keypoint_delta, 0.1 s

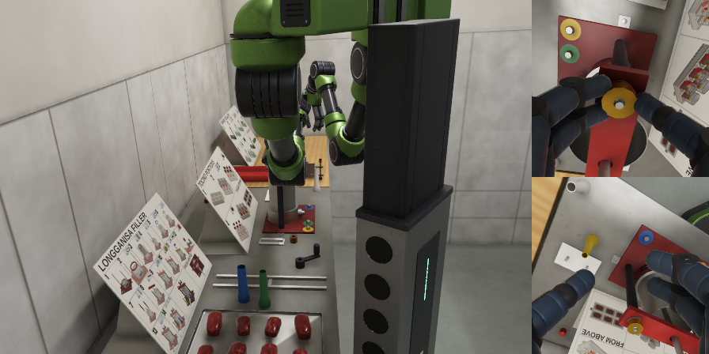R 167 438 1706, 0 100 0, 48 0 -88, 39, tips 0 -29 145, 12 28 147, -12 28 147. L 19 529 1450, 0 100 0, -100 0 2, 16, tips 0 18 144, 12 -15 146, -12 -14 146. Base. Camera 1567, -2 36 93, 100 5 0

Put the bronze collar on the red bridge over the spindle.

R500500500t500500500i500500500m500500500 L500499500515501501483501501t500480490i500518493m500518492 B500500500
